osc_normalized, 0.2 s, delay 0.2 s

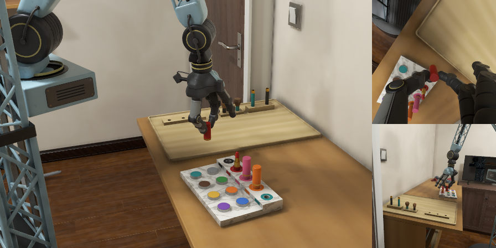R 440 -281 136, 9 2 -100, 97 24 9, 15, tips 0 -20 175, 30 98 176, 0 18 177, -30 99 175. Camera -374 -1220 690, 56 72 -41, 78 -63 -4

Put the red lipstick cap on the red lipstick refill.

[0.007, -0.240, 0.029, 0.000, 0.000, 0.000, 0.99, 0.000, 0.000, 0.000, 0.000, 0.000, 0.000, 0.000, 0.000, 0.000, 0.000, 0.000, 0.000]
